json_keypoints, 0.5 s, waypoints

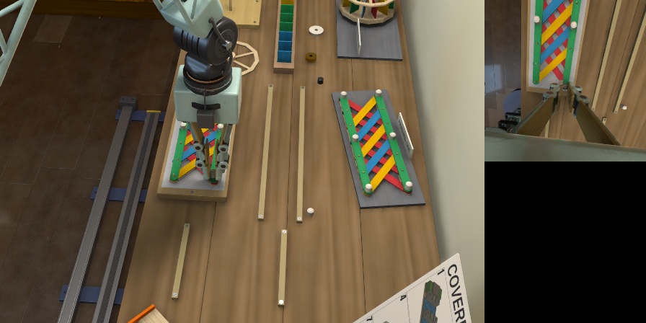R 412 551 66, 0 0 -100, 100 0 0, 12. Camera 554 -377 1079, -6 68 -73, 100 8 0
{"arm": {"points": [412.2, 551.3, 185.8, 396.0, 551.1, 65.8, 428.5, 551.0, 65.8]}}

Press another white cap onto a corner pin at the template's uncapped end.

{"arm": {"points": [412.2, 551.2, 174.0, 402.3, 551.0, 54.0, 422.3, 550.9, 54.0]}}
